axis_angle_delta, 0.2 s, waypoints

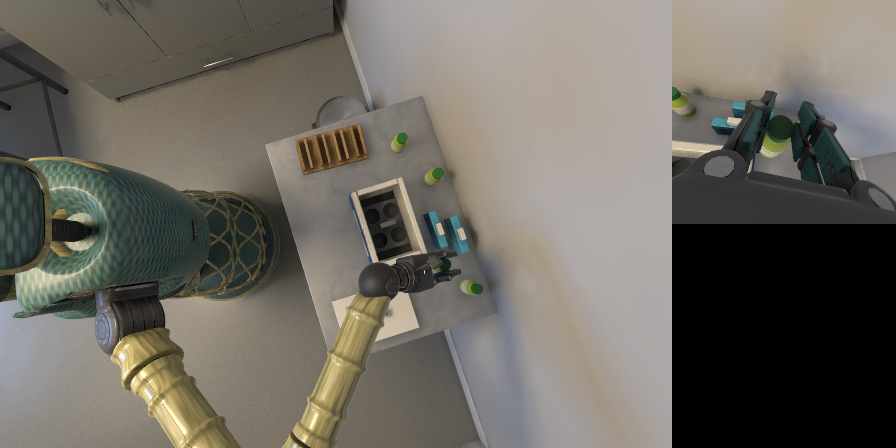R 861 -171 259, 81 5 -59, 7 -100 0, 31. Base. Camera 599 -111 1154, 0 8 -100, 99 -12 -1

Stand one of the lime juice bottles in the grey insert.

position: -3.7 5.1 0.6; rotation: 0.01 0.00 1.00 3.5; gripper: 2.0
base: 0.0 0.0 0.0
